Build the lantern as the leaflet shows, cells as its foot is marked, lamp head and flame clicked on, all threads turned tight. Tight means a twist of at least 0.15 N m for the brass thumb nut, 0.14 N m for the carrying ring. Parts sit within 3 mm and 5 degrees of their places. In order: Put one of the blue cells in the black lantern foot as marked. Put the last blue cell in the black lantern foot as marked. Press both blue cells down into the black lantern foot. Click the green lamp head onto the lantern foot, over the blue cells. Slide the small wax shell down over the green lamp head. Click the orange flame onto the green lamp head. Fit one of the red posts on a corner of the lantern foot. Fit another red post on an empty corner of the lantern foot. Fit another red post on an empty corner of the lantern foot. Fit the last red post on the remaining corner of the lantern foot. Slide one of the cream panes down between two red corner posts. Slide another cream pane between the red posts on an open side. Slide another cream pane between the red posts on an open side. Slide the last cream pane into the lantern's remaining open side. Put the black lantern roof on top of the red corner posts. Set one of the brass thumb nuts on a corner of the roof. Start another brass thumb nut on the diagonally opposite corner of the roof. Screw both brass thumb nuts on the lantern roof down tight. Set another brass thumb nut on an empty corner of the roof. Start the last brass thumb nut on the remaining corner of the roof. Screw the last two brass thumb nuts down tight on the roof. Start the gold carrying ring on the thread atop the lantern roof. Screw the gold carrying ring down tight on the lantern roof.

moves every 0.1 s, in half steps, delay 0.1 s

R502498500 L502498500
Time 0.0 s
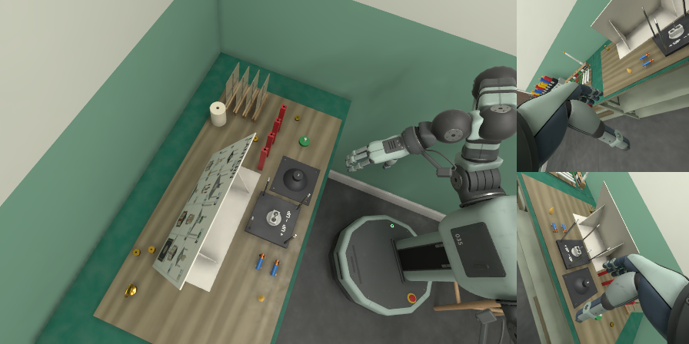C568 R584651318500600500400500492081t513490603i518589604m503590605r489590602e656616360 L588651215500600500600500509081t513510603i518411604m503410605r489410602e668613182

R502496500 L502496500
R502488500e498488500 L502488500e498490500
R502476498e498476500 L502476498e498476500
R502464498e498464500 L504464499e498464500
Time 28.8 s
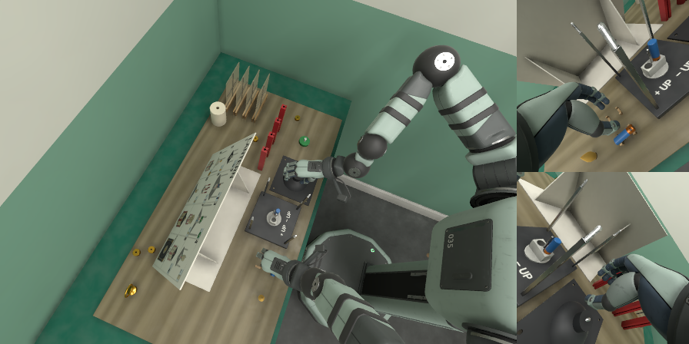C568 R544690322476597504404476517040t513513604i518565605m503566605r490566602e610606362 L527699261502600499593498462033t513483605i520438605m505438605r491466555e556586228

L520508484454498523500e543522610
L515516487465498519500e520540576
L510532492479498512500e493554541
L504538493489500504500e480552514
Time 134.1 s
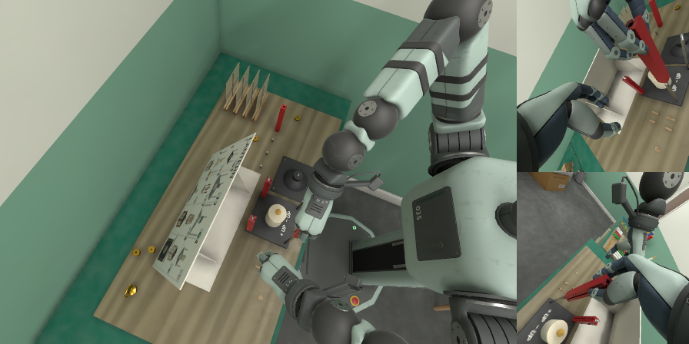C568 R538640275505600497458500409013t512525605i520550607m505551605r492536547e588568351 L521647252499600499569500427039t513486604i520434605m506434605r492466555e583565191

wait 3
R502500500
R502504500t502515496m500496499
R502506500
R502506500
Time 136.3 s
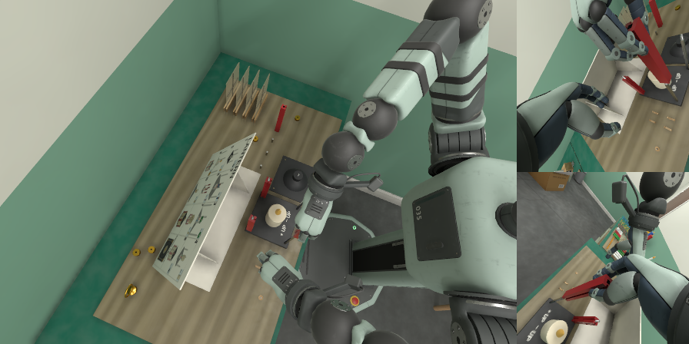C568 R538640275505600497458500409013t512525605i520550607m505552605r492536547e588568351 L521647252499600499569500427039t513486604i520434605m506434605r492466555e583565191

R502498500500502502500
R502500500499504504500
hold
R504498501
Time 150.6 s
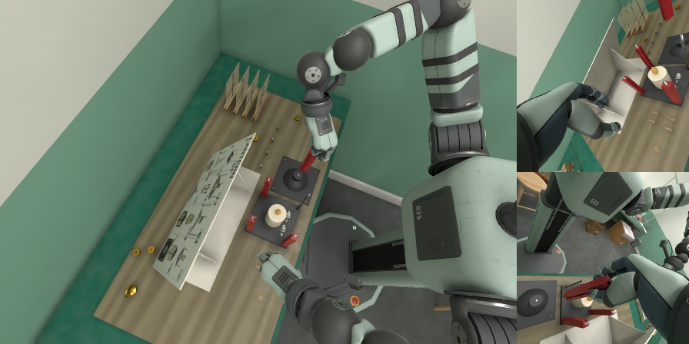C568 R547639320500600500551500414013t512524604i520549606m505550605r492536547e593576370 L521647252499600499569500427039t513486604i520434605m506434605r492466555e583565191

R512492445500440500500t503513497i499492498
R514492446500440500500
R513492450500446500500
R512494457500452500500
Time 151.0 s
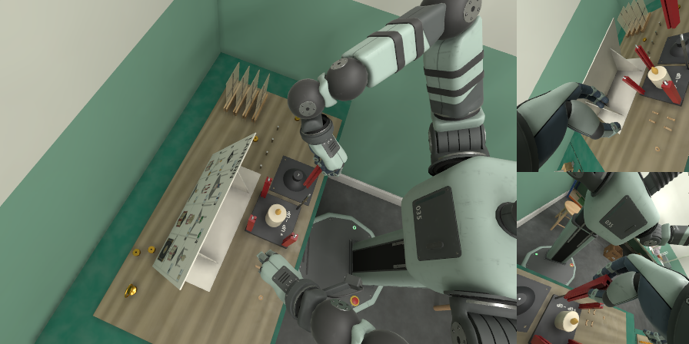C568 R550637309500600501582501443013t513524604i520550606m505550605r492536547e587570353 L521647252499600499569500427039t513486604i520434605m506434605r492466555e583565191

R509498467498462500500
R507504477498472500500
R505508489500486500500
R502510498
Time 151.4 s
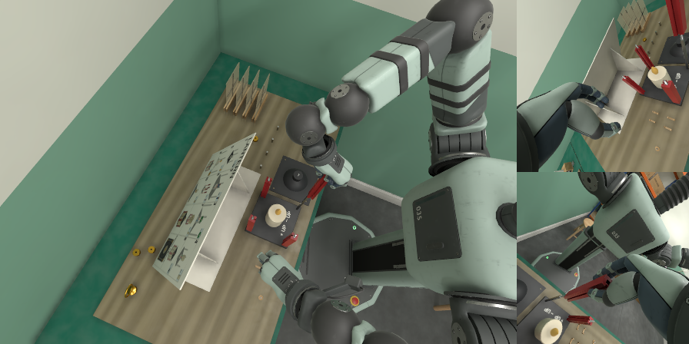C568 R551638303500600500592500462013t513524605i520550606m505550605r492536547e585568344 L521647252499600499569500427039t513486604i520434605m506434605r492466555e583565191

R502508502
hold
R504500501
hold
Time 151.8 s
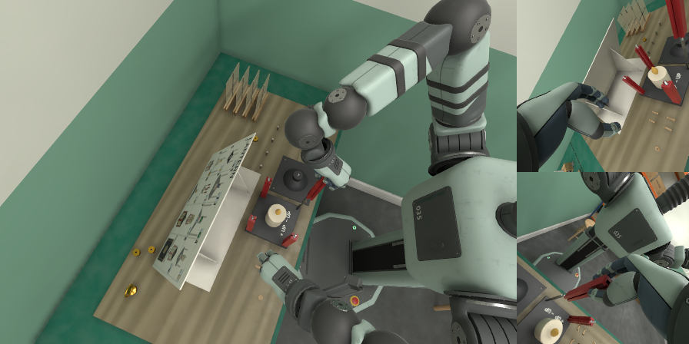C568 R550639303500600500592500462013t513524605i520550606m505550605r492536547e585568344 L521647252499600499569500427039t513486604i520434605m506434605r492466555e583565191

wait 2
R502498500
hold
R502500502
R503500503
Rt501512497m500496499
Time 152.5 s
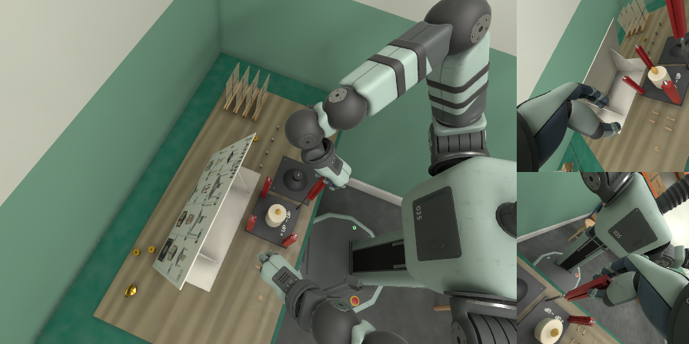C568 R550639304500600500592500462013t513524605i520550606m505550605r492536547e585568344 L521647252499600499569500427039t513486604i520434605m506434605r492466555e583565191

hold
hold
R502500500504498499500
R502500500509498498500
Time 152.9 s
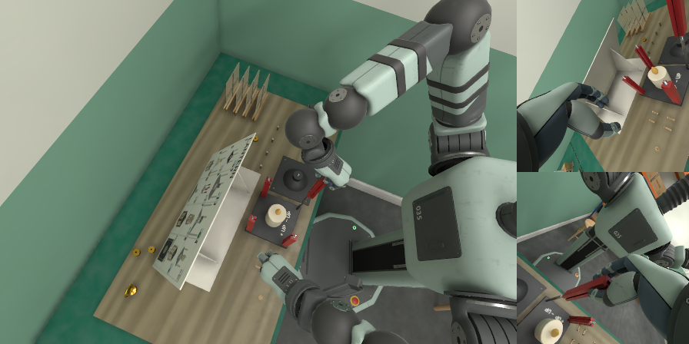C568 R551639304500600501593500462013t513524605i520549606m506550606r492536547e585568343 L521647252499600499569500427039t513486604i520434605m506434605r492466555e583565191

R502500498509498498500
R502500500506498499500
hold
R502500500502500500500
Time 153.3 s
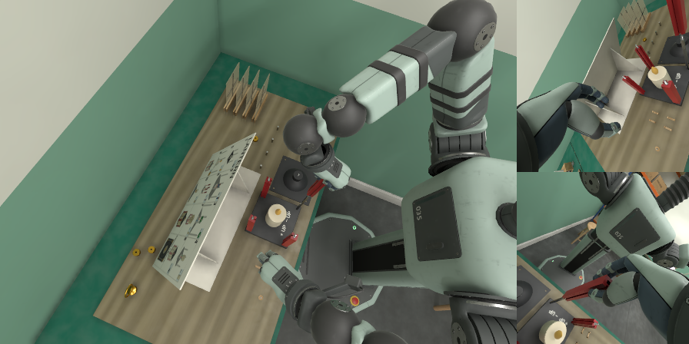C568 R550640304501600506593501463013t513524605i520549606m506550606r492536547e584567340 L521647252499600499569500427039t513486604i520434605m506434605r492466555e583565191

hold
hold
hold
R503500503498500500500
R503502503496502499500
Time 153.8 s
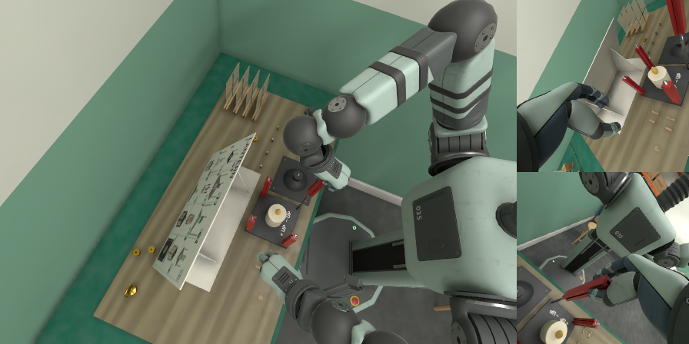C568 R550640304501600506593501463013t513524605i520549606m506550606r492536547e584567340 L521647252499600499569500427039t513486604i520434605m506434605r492466555e583565191

R503504503496504501500
R503504503
R502506502
R502508500
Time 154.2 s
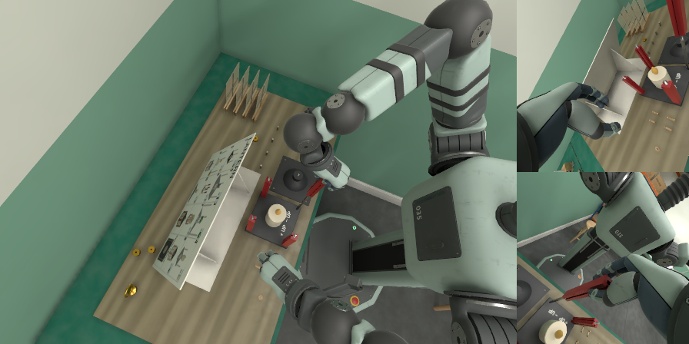C568 R550641304501600504592501461013t513524605i520549606m506550606r492536547e584568342 L521647252499600499569500427039t513486604i520434605m506434605r492466555e583565191

R502508500
R502498500
hold
hold
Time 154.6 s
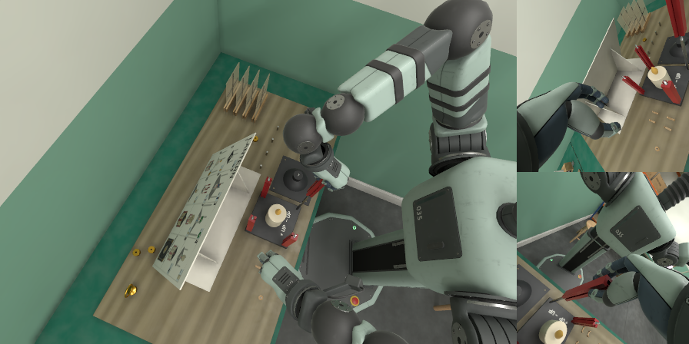C568 R550641304501600505592501461013t512524605i520549606m506550606r492536547e584568342 L521647252499600499569500427039t513486604i520434605m506434605r492466555e583565191

hold
hold
hold
R504498501
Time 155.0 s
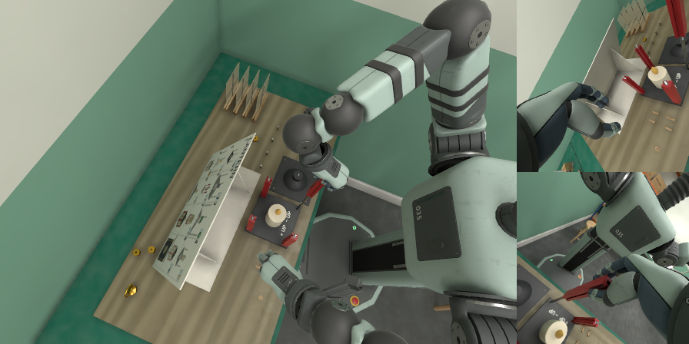C568 R550641304501600505592501461013t512524605i520549606m506550606r492536547e584568342 L521647252499600499569500427039t513486604i520434605m506434605r492466555e583565191

R504498501498500500500
R504498501
R504502501
R504506501
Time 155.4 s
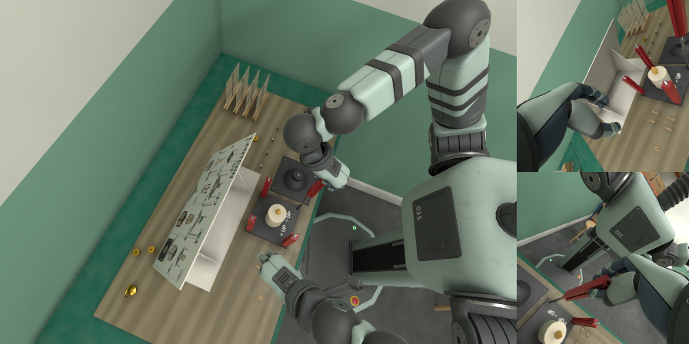C568 R551641304501600504592500461013t512524605i520549606m506550606r492536547e584568342 L521647252499600499569500427039t513486604i520434605m506434605r492466555e583565191

R504508501
R502508500
R502510500t503513496m499496498
R502512500
